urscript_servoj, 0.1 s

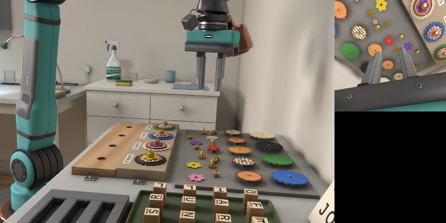R joints 11 3 95 0 82 -93, 678 -118 174, 0 0 -100, -99 13 0, 31. Camera 847 -838 264, -34 92 -21, 93 36 3
servoj([0.1894, 0.0529, 1.6558, 0.0025, 1.4335, -1.6308])
rq_move(184)

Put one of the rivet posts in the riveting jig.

servoj([0.2462, 0.0936, 1.6709, 0.0045, 1.3709, -1.8976])
